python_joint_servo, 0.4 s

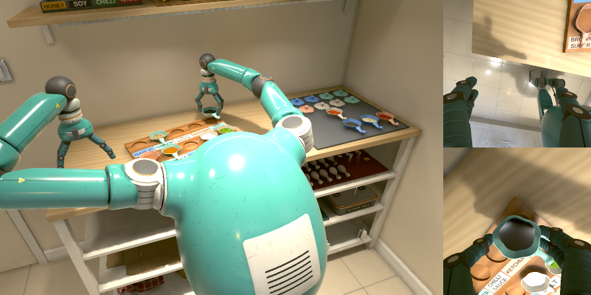R joints 113 46 -66 49 -92 99 -19, 669 -203 939, 1 1 -100, -67 -74 -1, 71, tips 0 -47 146, 12 41 146, -12 40 146. L joints 120 115 -62 127 -58 105 -45, 323 359 1056, 1 0 -100, 0 -100 0, 126, tips 0 75 145, 12 -74 147, -12 -74 147. Torso joints 391. Base. Camera -522 292 1578, 76 -35 -56, -44 -90 -4
right.servo_j([1.980, 0.799, -1.159, 0.863, -1.604, 1.723, -0.335])
right.gripper.move(0.071)
right.move_thumb(0.000, -0.047, 0.146)
right.move_index(0.012, 0.041, 0.146)
right.move_middle(-0.012, 0.040, 0.146)
left.servo_j([2.091, 2.010, -1.087, 2.216, -1.004, 1.840, -0.779])
left.gripper.move(0.126)
left.move_thumb(0.000, 0.075, 0.145)
left.move_index(0.012, -0.074, 0.147)
left.move_middle(-0.012, -0.074, 0.147)
torso.move(0.391)
base.move(0.000, 0.000, 0.000)

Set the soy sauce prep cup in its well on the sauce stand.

right.servo_j([1.945, 0.816, -1.159, 0.913, -1.606, 1.696, -0.330])
right.gripper.move(0.056)
right.move_thumb(0.000, -0.040, 0.146)
right.move_index(0.012, 0.036, 0.146)
right.move_middle(-0.012, 0.035, 0.146)
